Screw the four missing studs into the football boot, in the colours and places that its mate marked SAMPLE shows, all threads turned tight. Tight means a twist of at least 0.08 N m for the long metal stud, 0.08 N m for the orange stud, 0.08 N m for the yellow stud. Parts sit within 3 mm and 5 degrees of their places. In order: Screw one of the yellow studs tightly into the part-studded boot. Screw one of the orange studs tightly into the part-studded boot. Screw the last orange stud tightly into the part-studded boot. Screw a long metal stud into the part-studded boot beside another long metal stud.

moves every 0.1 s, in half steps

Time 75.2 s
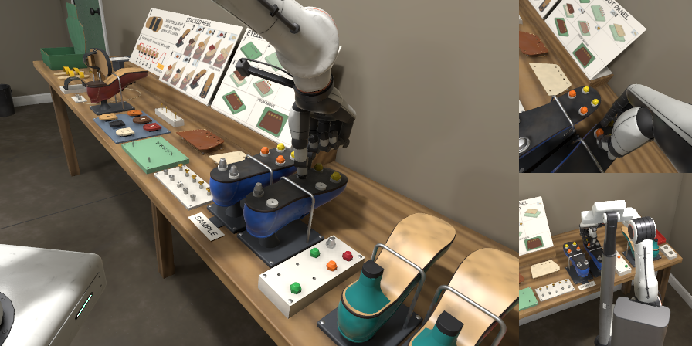C529 R531580408500600500547501588009t516544677i522585678m509562606r486557593l470556584e437473329

R475496479t506505499
R514496465
R539498470t501500500
R540502494t499499500
R519504517i500497499
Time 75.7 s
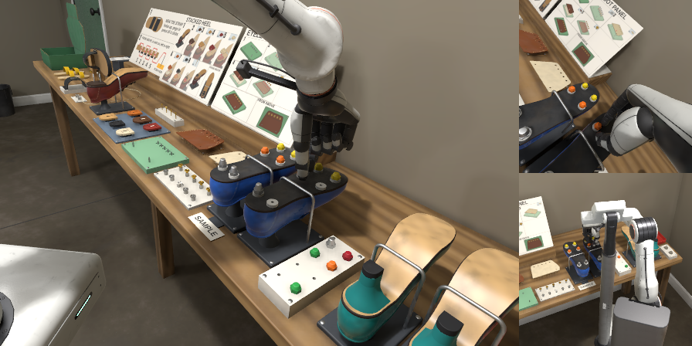C529 R533579404500600500547500588006t522547676i522587678m509562606r486557593l470556584e438474328

R484500531
R457498526
R456496502
R475496479t505505499
R514496467t502502500
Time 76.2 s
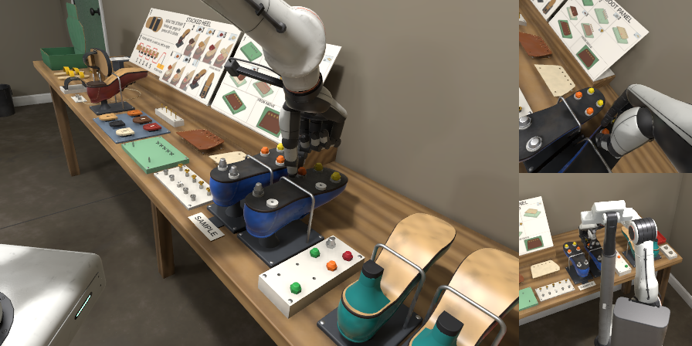C529 R527580407500600500547500588006t521546676i522586678m509562606r486557593l470556584e434472328

R539498470
R540502492t500500501
R519504517
R484500531
R457498526
